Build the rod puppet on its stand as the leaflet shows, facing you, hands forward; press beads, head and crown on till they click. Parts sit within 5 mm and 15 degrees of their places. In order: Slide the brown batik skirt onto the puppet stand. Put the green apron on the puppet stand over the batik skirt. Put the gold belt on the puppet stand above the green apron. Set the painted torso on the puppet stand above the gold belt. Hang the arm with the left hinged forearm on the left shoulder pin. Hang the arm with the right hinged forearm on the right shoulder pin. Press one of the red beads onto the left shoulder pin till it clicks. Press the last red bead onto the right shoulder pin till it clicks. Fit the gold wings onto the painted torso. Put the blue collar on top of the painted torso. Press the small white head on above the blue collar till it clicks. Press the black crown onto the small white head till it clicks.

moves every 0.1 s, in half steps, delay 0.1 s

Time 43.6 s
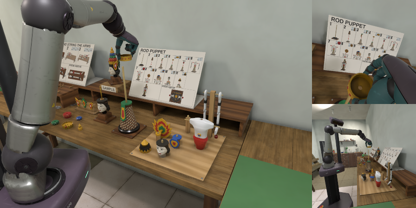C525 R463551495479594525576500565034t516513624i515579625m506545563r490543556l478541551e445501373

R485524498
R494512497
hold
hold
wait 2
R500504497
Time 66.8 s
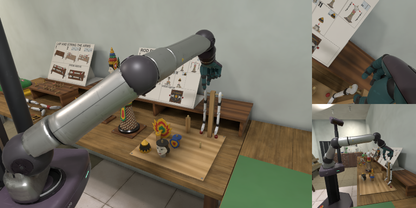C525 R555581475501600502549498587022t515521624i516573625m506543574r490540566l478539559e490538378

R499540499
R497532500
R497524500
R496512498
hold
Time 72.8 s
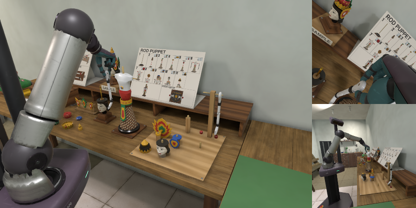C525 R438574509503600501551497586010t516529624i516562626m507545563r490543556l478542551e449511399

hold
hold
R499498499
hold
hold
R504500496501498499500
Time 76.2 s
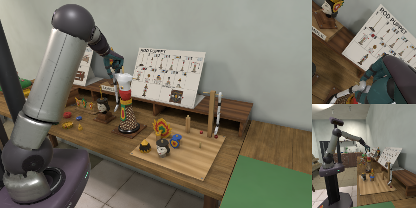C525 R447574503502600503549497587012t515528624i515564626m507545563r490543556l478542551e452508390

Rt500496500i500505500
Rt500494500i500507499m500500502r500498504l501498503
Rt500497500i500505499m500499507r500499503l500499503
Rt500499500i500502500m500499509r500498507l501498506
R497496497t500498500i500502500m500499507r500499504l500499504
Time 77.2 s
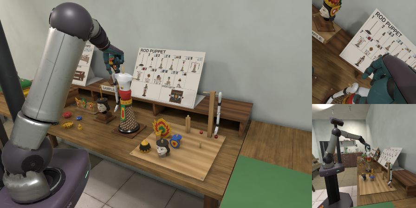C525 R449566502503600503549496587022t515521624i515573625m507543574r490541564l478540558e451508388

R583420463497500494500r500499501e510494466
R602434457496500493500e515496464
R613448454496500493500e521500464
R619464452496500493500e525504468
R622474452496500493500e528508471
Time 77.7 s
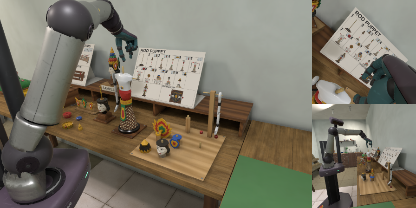C525 R472550493508600500548496587022t515521624i515573625m507543574r490540566l479540559e455506379

R623486453496500493500e531512474
R623494456496500493500e535516479
R623506456496500493500e539518483
R625514458496500493500e542522486
R625520458496502493500e543526487
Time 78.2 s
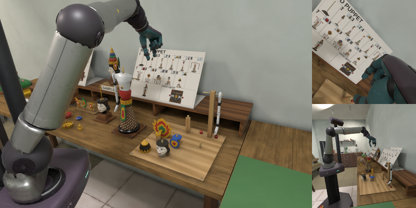C525 R498549485513599497548496588022t515521624i515573625m507543574r490540566l479540559e461509375

R623526459496502493500e544530492
R623532462496502493500e547534495
R622536463496500493500
R620538467496500493500
R620540467496500493500
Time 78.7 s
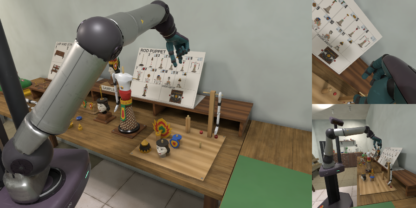C525 R526556477518598494548497587022t515521624i515573625m507543574r490540566l479540559e471515373

R619544469497502494500
R619546469497502494500e553556513
R617550470497502494500
R613556471496500496500
R601562474496500496500
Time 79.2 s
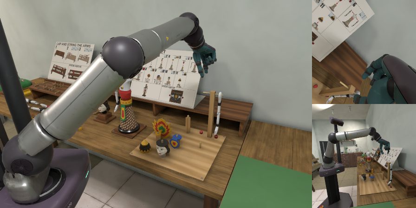C525 R556568470521597491549498587022t515521624i515573625m507543574r490540566l479540559e484529376

R586566477
R557560485499502496500
R533546491
R511526495
hold
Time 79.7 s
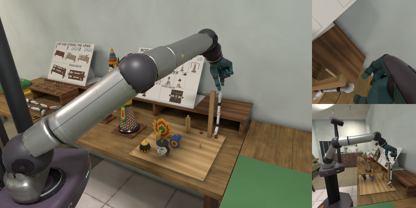C525 R569580467523597489550498587022t515521624i515573625m507543574r490540566l479540559e490538379

hold
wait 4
R494498500
hold
R496496498
hold
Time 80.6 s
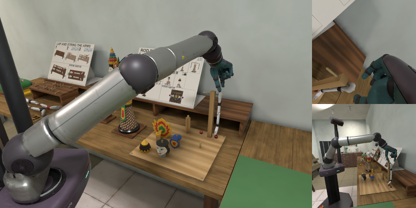C525 R568581467523597489550498587022t515521624i515573625m507543574r490540566l479540559e490537378

hold
hold
R496512498
R496526498
R497538497499500501500
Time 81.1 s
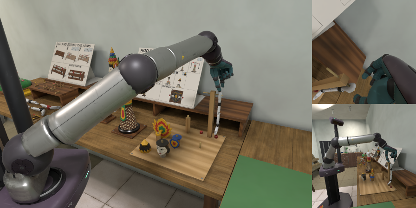C525 R568582467523597489550498587022t515521624i515573625m507543574r490540566l479540559e490537378

R497538497e510516496
R497532497
R497524497
hold
hold
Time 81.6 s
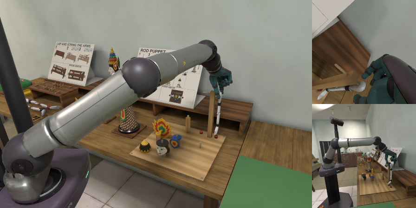C525 R568589467522597488550499587022t515521624i515573625m507543574r490540566l479540559e491539377

R499498499
R499498499t500505500i500496500
hold
Ri500496500
Rt500504500i500496500
Rt500504500
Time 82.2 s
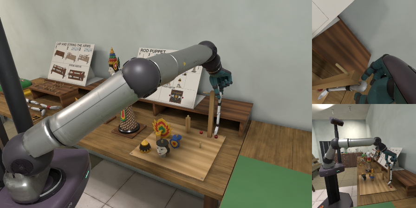C525 R568589467523597488550499587016t515525624i515569625m507543574r490540566l479540559e491540377

Rt500504500i500496500
Rt500504500i500496500
Rt499500500i499500500
Rt500506498i500495498m500500499r500500499
Rt501512496i502488496m500500497r500500497l500500497
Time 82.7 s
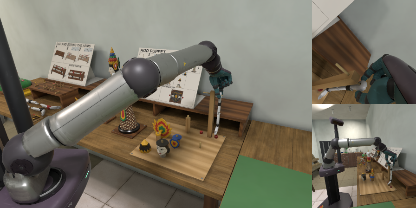C525 R568589467523597488550499587011t515528625i515566626m507543574r490540566l479540559e491540377

Rt502517495i503484495
Rm500500497r500500497
Rm500500497r500500497l501501498
Rm500500497l501501498
Rm500500497r500500497l500501498
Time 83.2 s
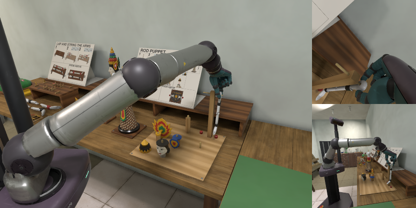C525 R568589467523597488550499587009t515530624i516564625m507543570r490540562l479540556e491540377

hold
R500498497m500500497r500501497l500500498
R515498489
R532496478m500500497r500501498l500501498
R545496469
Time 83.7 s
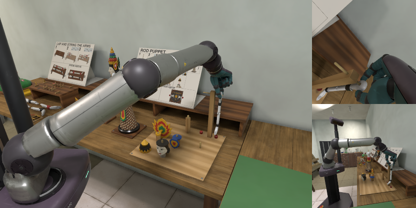C525 R570589466523597488550499587009t515530624i516564625m507544565r490541558l479541553e491540377

R548496463
R536488453m500501499r499501499l500500499
R518476440
R488458423503498500500
R460442414503498503500e479448404
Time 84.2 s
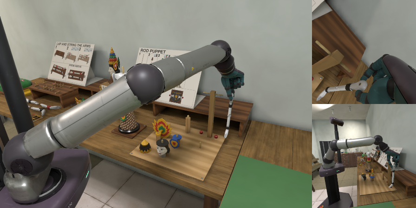C525 R578587457523597489550499587009t515530624i516564625m507544563r490542556l478542551e494543375

R432432421503498503500e462436401
R413426439503498503500e451430415
R398424467e440426439
R391424489503500503500e436430458
R386428510e437436477
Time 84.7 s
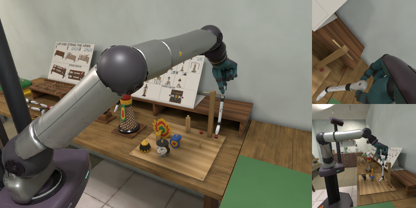C525 R562572443522597491548497588009t515530624i516564625m507545563r490542556l478542551e485528355

R385434523
R384438534500500503500
R384444540
R384450548
R384456551e450462520
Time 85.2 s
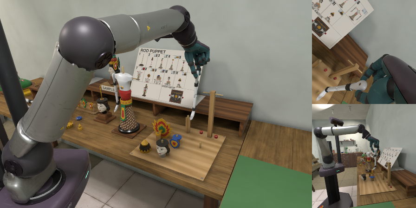C525 R537559449520598492549497587009t515530624i516564625m507545563r490542556l478542551e470514352

R383464557
R385474561
R385488564
R387504567499500499500
R392526566
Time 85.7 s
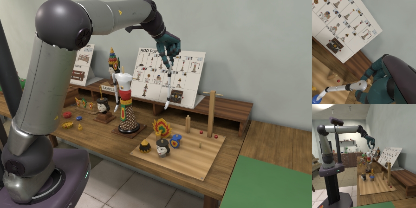C525 R511553463520598491549498587009t515530624i516564625m507545563r490542556l478542551e459506358

R399546564499502499500e481492545
R407566562499502499500e493498548
R415576558e498502551
R420578555499500496500e501506554
R426570547499502496500
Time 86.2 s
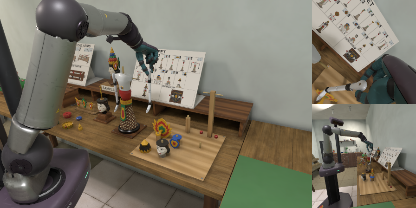C525 R490565477521597490550498587009t515530624i516564625m507545563r490542556l478542551e454504368

R439548538
R454526527
R473508515
hold
hold
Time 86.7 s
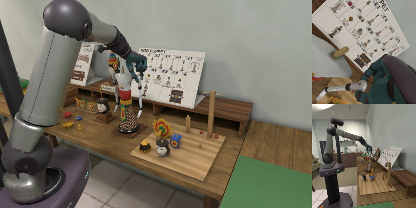C525 R480574484523597489550498586009t515530624i516564625m507545563r490542556l478542551e454505377

hold
hold
hold
R496500498500502497500t503516495r500501500
R493500498502504496500
R490500501
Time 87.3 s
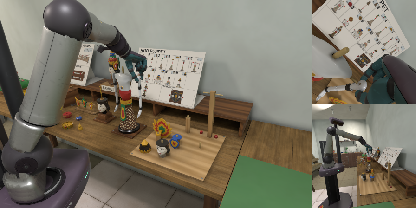C525 R480574484523597489551498586009t516530624i516564625m507545563r490542556l478542551e453505377

R490500501503502497500
R490500501
R490500501
R491498503
hold
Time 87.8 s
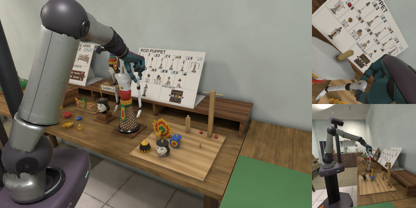C525 R478574485525596490552496585009t517530624i516564625m507545563r490543556l478542551e452505378

hold
hold
hold
hold
R500500497
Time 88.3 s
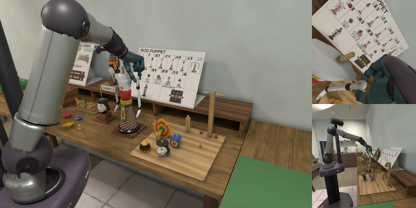C525 R477574485525596490552496585009t517530624i516564625m507545563r490543556l478542551e452505378

hold
hold
hold
R489498502t500515495
R480498508
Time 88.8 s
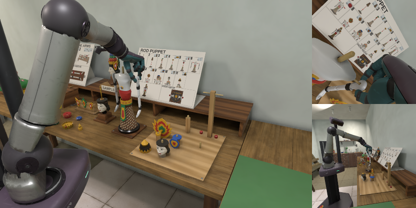C525 R478574485525596490552496585009t517530624i516564625m507545563r490543556l478542551e452505379

R476498512
R478498512
R484498507
R491498503
hold
